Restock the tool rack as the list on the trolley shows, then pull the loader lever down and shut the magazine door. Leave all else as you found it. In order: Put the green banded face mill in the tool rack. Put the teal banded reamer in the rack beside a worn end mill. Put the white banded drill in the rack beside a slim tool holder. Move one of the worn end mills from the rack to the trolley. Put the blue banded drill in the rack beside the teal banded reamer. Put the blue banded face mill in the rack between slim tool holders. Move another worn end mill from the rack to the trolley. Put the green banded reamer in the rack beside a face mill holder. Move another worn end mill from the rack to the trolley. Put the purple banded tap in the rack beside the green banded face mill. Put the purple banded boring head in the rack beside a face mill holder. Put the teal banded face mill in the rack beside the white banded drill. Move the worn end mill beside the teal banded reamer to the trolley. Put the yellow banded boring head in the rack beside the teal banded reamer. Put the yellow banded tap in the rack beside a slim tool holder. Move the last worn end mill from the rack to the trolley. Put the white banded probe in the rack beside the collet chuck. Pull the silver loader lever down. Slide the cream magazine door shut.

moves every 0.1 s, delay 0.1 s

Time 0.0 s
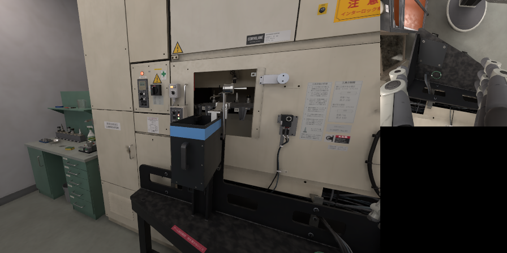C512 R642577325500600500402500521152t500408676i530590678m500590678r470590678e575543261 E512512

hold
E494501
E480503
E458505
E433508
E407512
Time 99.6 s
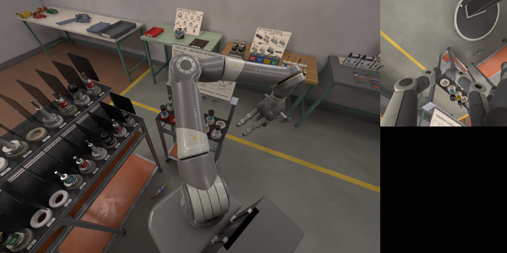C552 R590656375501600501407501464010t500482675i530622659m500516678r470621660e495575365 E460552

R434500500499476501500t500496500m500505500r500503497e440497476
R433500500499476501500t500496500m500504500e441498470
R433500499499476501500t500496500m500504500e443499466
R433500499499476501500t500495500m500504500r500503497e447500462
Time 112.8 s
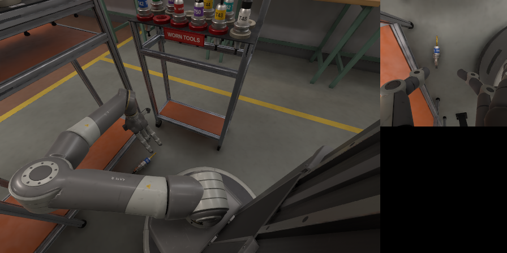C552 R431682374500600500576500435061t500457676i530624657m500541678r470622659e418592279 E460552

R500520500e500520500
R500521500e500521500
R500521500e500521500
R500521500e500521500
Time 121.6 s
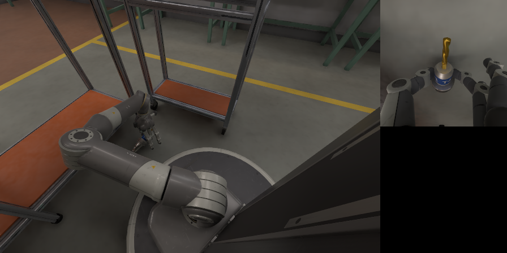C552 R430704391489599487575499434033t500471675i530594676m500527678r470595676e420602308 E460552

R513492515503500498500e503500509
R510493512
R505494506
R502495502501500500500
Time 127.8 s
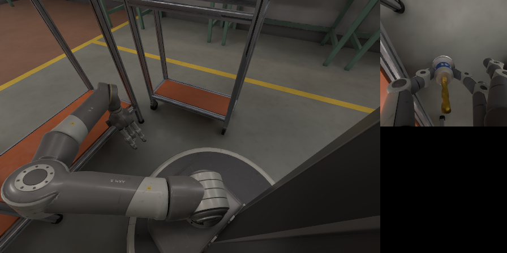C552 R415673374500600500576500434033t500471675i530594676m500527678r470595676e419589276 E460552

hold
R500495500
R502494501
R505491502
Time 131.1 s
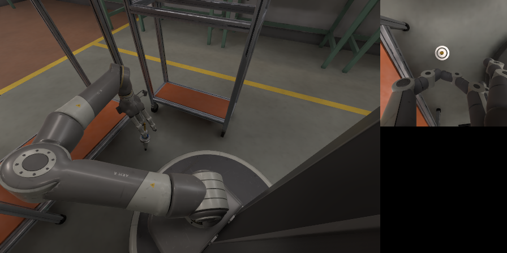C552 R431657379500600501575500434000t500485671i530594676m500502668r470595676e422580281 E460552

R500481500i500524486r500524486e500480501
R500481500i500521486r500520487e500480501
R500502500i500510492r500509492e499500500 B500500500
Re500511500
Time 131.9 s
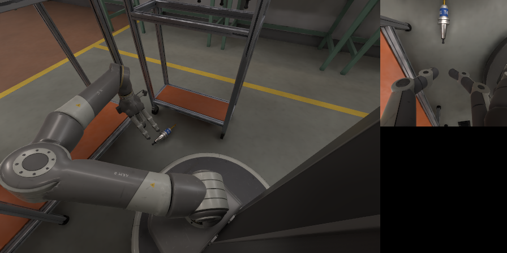C552 R431657380500600500576500434021t500477676i530625657m500522678r470624657e422579281 E460552

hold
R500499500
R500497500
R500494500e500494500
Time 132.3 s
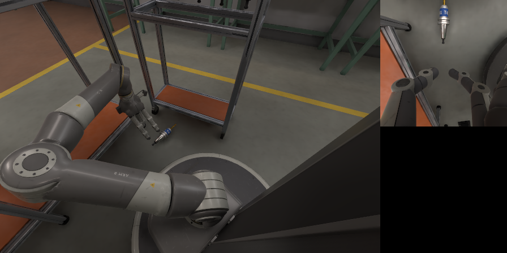C552 R431656379500600500575500434021t500477676i530625657m500522678r470625657e422579281 E460552

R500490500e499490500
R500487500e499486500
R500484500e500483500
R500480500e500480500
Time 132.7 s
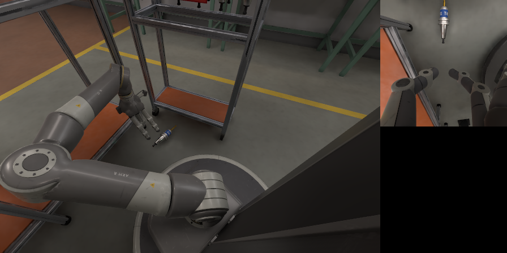C552 R431657379500600500576500434021t500477676i530625657m500522678r470625657e422580281 E460552

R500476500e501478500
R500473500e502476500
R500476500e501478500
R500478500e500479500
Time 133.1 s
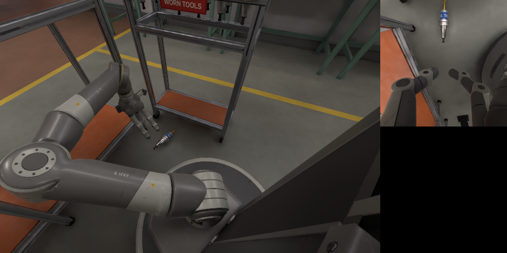C552 R431655380500600501575501434021t500477676i530625657m500522678r470625657e423580281 E460552

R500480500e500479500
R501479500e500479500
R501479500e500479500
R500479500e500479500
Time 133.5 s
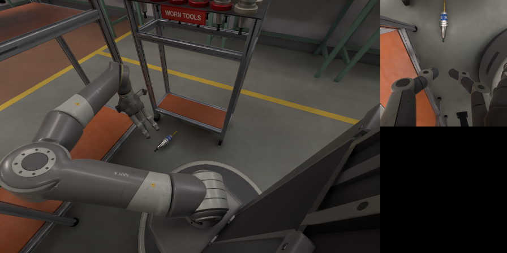C552 R431655380500600501575500434021t500477676i530625657m500522678r470625657e423579281 E460552

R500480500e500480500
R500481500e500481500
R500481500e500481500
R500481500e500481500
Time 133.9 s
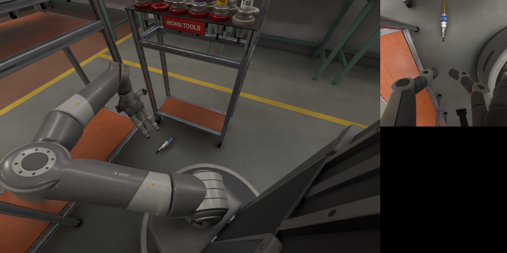C552 R431655380500600500575500434021t500477676i530625657m500522678r470625657e423579281 E460552

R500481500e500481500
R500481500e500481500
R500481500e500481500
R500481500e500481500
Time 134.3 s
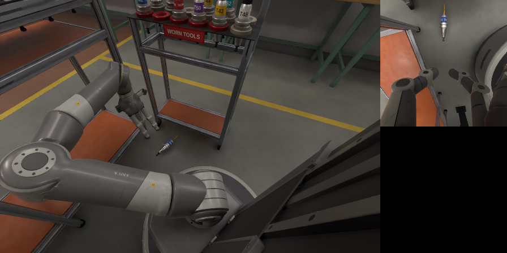C552 R431655380500600500575500434021t500477676i530625657m500522678r470625657e423579281 E460552

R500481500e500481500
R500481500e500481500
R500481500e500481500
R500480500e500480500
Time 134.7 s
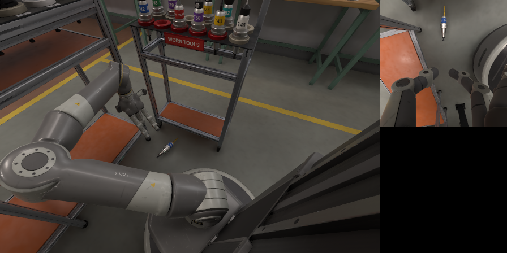C552 R431655380500600500575500434021t500477676i530625657m500522678r470625657e423579281 E460552

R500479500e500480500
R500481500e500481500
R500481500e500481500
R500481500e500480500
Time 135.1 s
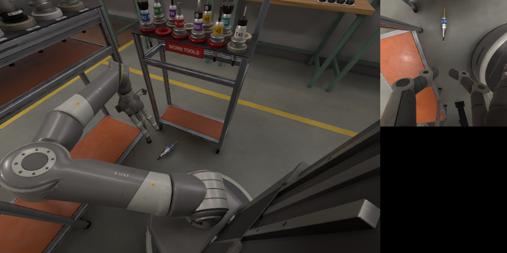C552 R431655379500600500576500434021t500477676i530625657m500522678r470625657e423579281 E460552

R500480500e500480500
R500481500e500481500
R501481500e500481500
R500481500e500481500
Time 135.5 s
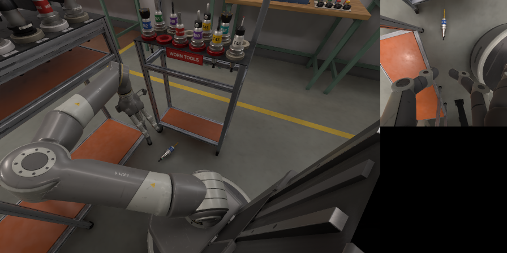C552 R431655380500600500576500434021t500477676i530625657m500522678r470625657e423579281 E460552

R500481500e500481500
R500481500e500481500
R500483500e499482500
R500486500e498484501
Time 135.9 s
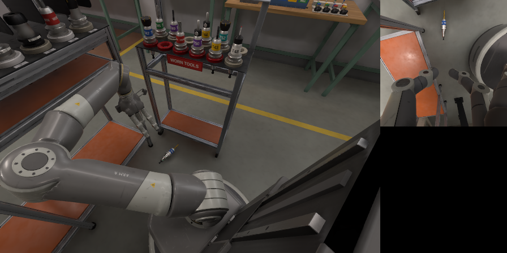C552 R431655380500600500576500434021t500477676i530625657m500522678r470625657e423579281 E460552

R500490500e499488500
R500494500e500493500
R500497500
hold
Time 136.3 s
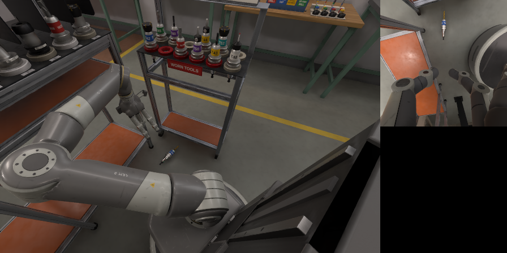C552 R431657379500600500576500434021t500477676i530625657m500522678r470625657e422579281 E460552

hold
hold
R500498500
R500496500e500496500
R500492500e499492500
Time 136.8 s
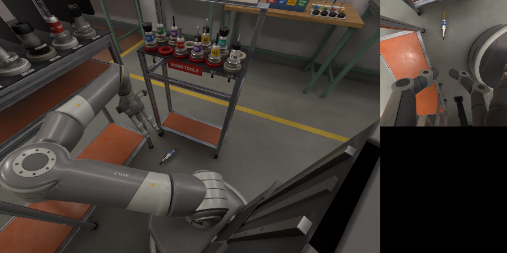C552 R431656379500600500575500434021t500477676i530625657m500522678r470625657e423579281 E460552

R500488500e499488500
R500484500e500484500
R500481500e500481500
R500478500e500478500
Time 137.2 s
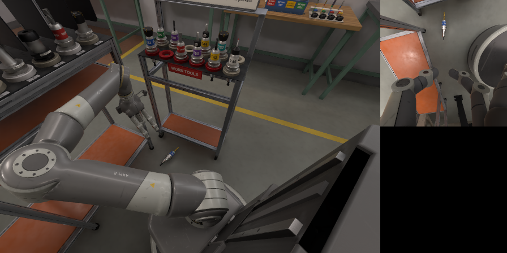C552 R431657379500600500575500434021t500477676i530625657m500522678r470625657e422580281 E460552

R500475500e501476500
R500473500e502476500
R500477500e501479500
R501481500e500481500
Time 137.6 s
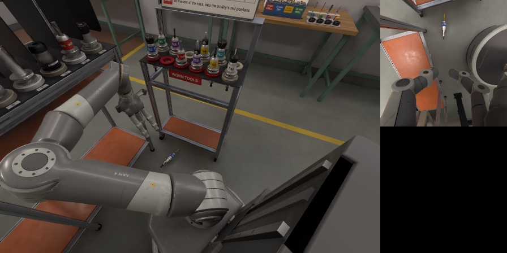C552 R431655380500600501575501434021t500477676i530625657m500522678r470625657e423579281 E460552

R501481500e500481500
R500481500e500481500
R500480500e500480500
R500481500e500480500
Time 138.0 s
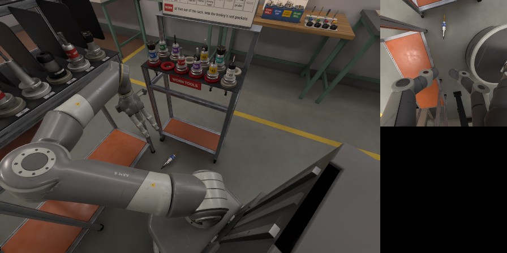C552 R431655379500600500575500434021t500477676i530625657m500522678r470625657e423579281 E460552

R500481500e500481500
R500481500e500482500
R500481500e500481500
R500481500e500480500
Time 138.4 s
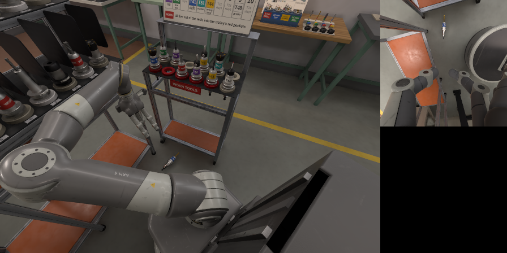C552 R431655380500600500575500434021t500477676i530625657m500522678r470625657e423579281 E460552

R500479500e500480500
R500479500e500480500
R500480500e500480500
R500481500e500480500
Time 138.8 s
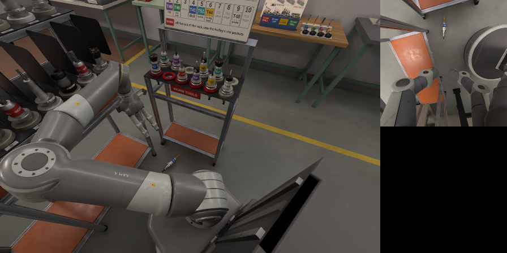C552 R431655379500600500575500434021t500477676i530625657m500522678r470625657e423579281 E460552

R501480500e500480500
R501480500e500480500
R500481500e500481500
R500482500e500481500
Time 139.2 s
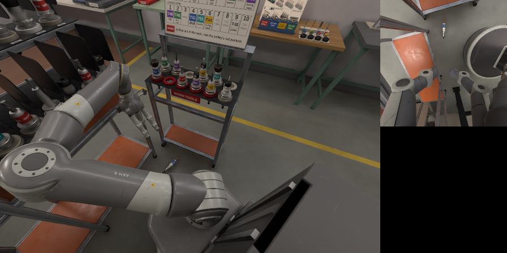C552 R431655379500600500575500434021t500477676i530625657m500522678r470625657e423579281 E460552

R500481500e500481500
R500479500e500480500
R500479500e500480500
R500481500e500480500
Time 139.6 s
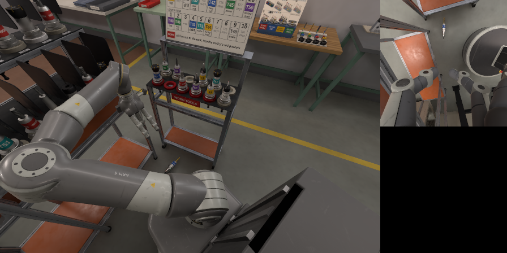C552 R431655379500600500575500434021t500477676i530625657m500522678r470625657e423579281 E460552

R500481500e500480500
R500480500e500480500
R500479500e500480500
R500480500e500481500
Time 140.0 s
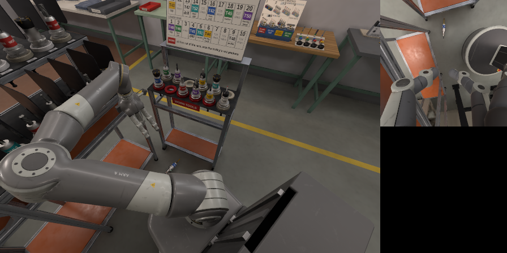C552 R431655379500600500575500434021t500477676i530625657m500522678r470625657e423579281 E460552

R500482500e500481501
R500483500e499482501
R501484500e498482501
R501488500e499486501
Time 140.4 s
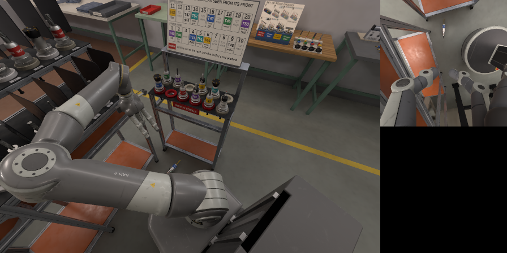C552 R431656379500600500576500434021t500477676i530625657m500522678r470625657e423580281 E460552

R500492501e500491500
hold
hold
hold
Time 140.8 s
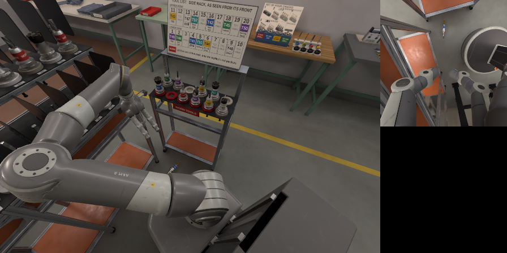C552 R431657380500600500576500434021t500477676i530625657m500522678r470625657e422579281 E460552

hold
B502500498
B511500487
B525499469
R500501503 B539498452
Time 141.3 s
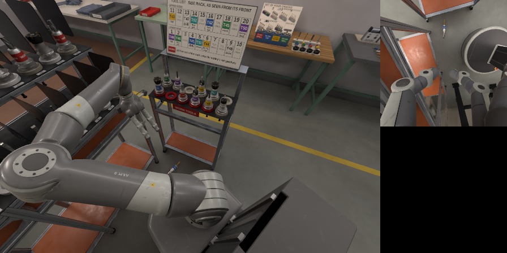C552 R431656380500600501576501434021t500477676i530625657m500522678r470625657e422579282 E460552

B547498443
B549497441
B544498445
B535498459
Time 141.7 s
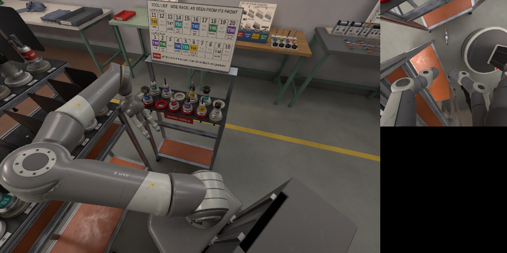C552 R432656380500600501576500434021t500477676i530625657m500522678r470625657e423579281 E460552

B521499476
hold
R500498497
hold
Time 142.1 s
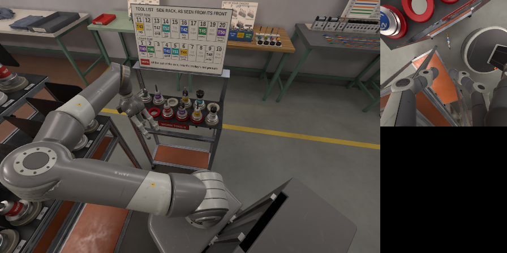C552 R432657380500600500575500434022t500477676i530625657m500522678r470625657e423579281 E460552

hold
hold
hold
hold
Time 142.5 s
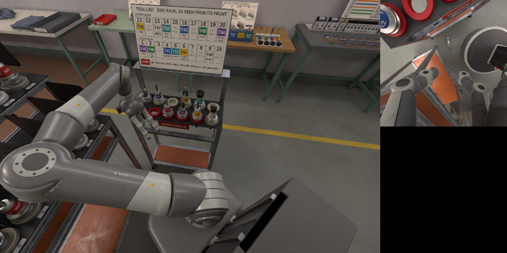C552 R431656380500600500575500434022t500477676i530625657m500522678r470625657e423579281 E460552

hold
R502507497500499500500t500498500m500502500
R504516493500497500500t500496500m500504500
R507528487500494500500t500493500m500506500
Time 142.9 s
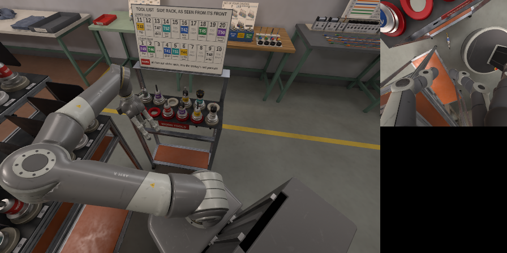C552 R432658379500600500576500435023t500476676i530625657m500522678r470625657e422579281 E460552

R510538482500492500500t500496500m500503500
R513547478500491500500t500490500m500510500e491525485
R514551476500490500500t500496500m500503500e490530484
R513549478500490500500t500489500m500511500e492528486
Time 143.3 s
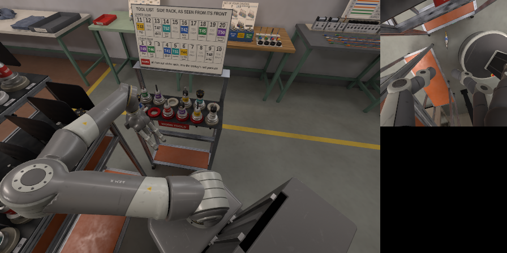C552 R436677370500600500584500446038t500469676i530625657m500530678r470625657e419587276 E460552

R511542480500492500500t500497500m500503500e494524487
R509530485500494499500t500490500m500510500e497517493
R506519491500496499500e498510495
R503509496500498500500e499505498
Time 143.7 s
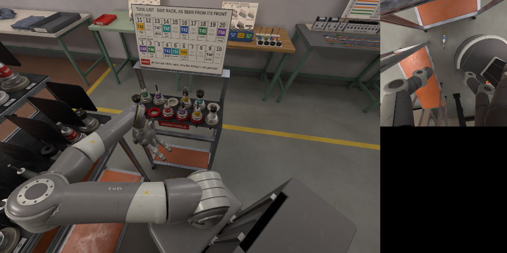C552 R441693363500600500590500456053t500461676i530625657m500537678r470625657e417598271 E460552

hold
R500500500
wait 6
R500501501
R500505501e500505501
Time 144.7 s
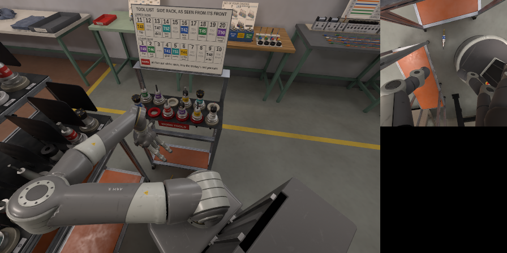C552 R441694362500600500590500457061t500457676i530625657m500541678r470625657e416599270 E460552

R501510500e500511500
R500515499e500516500
R500519500e500518500
R500523500e500521501
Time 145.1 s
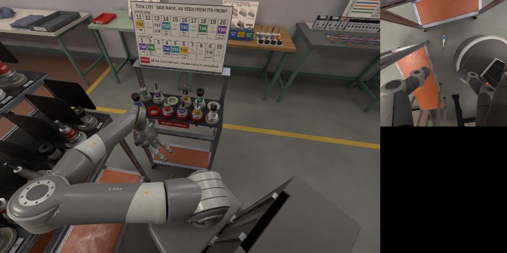C552 R441695362500600500590500457061t500457676i530625657m500541678r470625657e416599270 E460552

R500524500e500522501
R500523500e500522501
R500521500e500522500
R500520500e500521500
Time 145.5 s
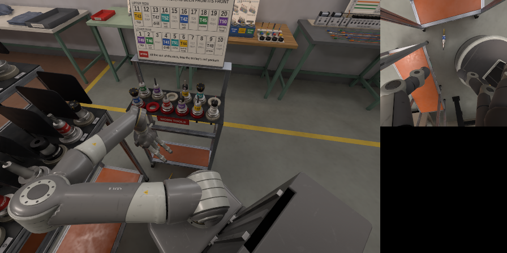C552 R441696362500600500590500457061t500457676i530625657m500541678r470625657e416600271 E460552

R500521500e500520500
R500520500e500520500
R500520500e500520500
R500519500e500520500
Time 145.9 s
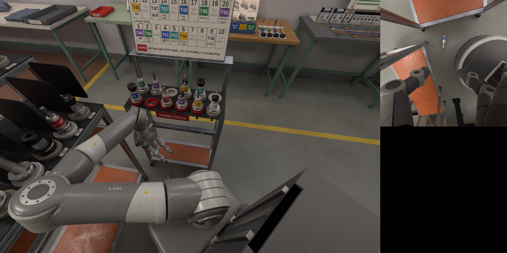C552 R441696362500600500590500457061t500457676i530625657m500541678r470625657e416600271 E460552

R501520500e500520500
R500519500e500519500
R500518500e500518500
R500518500e500518500
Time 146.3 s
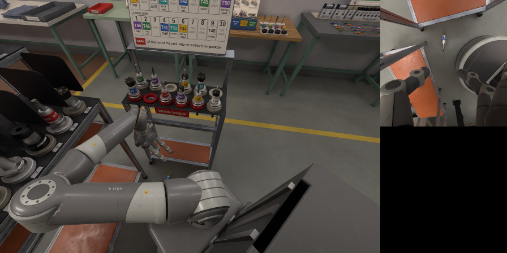C552 R441696362500600500590500457061t500457676i530625657m500541678r470625657e416600271 E460552

R500518500e500518500
R500518500e500518500
R500518500e500518500
R500517500e500518500
